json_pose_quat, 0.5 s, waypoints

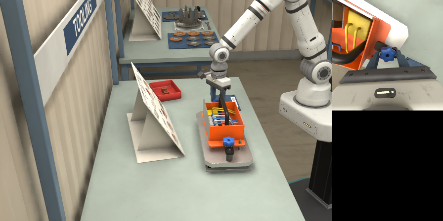R 512 -84 122, 0 0 -100, 17 -98 0, 50. Camera 1286 1265 905, -32 -82 -47, -92 38 -3
{"arm": {"position": [0.512, -0.084, 0.122], "rotation": [0.000, 0.996, 0.087, 0.000], "gripper": 0.050}}

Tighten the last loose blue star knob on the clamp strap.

{"arm": {"rotation": [0.001, 0.777, 0.629, 0.000]}}
